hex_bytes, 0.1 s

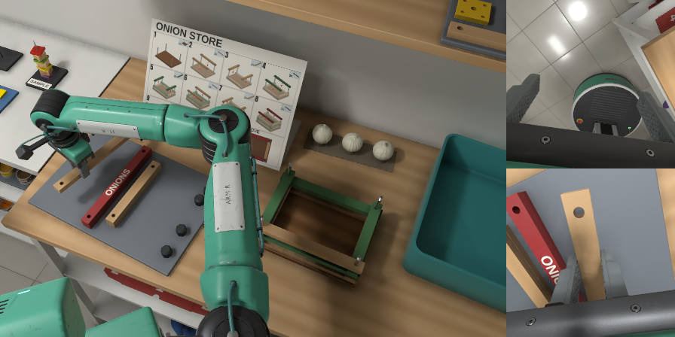R -397 967 682, 0 100 0, -78 0 63, 23. L -702 849 521, 0 100 0, 91 0 40, 110. Base. Camera 1060, 2 81 58, 100 -2 0

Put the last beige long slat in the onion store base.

76B7067C18107ED8C5FFE800800800800800800000800800800
